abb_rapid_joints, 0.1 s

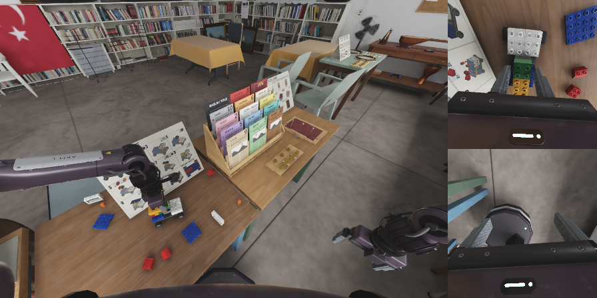R joints 62 109 -95 123 -58 -9 -39, 237 -451 104, -1 0 -100, -63 -77 0, 110. L joints 95 56 -120 111 -64 -7 -105, 409 257 102, 0 0 -100, -92 -38 0, 40. Torso joints 765. Base. Head 0 46. Camera 135 -1 717, 70 0 -72, 0 -100 0
T_ROB_R: MoveAbsJ [62.2,108.6,-95.5,123.3,-58.3,-9.2,-39.2], vmax, fine, tool0;
T_ROB_R: g_MoveTo 110.0;
T_ROB_L: MoveAbsJ [94.8,56.0,-120.1,111.0,-64.4,-6.8,-104.6], vmax, fine, tool0;
T_ROB_L: g_MoveTo 40.4;
Set_torso [764.6];
Set_base [0.0,0.0,0.0];
Set_head [0.0,45.7];

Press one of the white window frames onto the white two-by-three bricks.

T_ROB_R: MoveAbsJ [62.2,108.6,-95.5,123.1,-58.2,-9.1,-39.2], vmax, fine, tool0;
T_ROB_L: MoveAbsJ [95.9,53.9,-117.8,113.4,-67.4,-5.9,-97.8], vmax, fine, tool0;
Set_base [-0.1,-0.1,0.0];
Set_head [0.1,45.9];
